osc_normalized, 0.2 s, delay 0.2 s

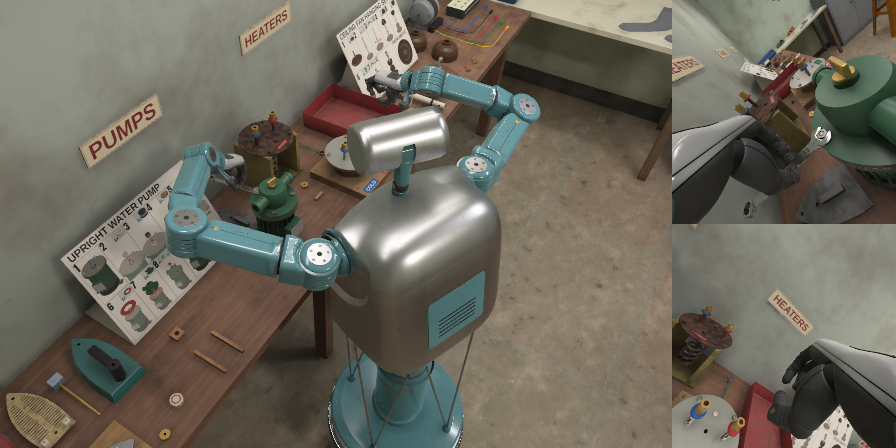R 535 -269 334, 41 8 -91, 89 19 42, 5, tips 18 32 106, 18 62 108, 6 43 74. L 596 194 183, 3 -3 -100, -50 87 -4, 8, tips 16 -34 124, 24 -58 125, 6 -57 125. Base. Camera -565 660 1347, 55 -39 -74, -58 -82 0

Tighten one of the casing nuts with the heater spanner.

[0.000, 0.000, 0.000, 0.000, 0.000, 0.000, 0.90, 0.000, 0.000, 0.000, 0.000, 0.000, 0.000, 0.000, 0.000, 0.000, 0.016, -0.046, -0.001, 0.001, 0.002, -0.181, 1.00, 0.000, 0.000, 0.000, 0.000, 0.000, 0.000, 0.000, 0.000, 0.000, 0.000, 0.000, 0.000]
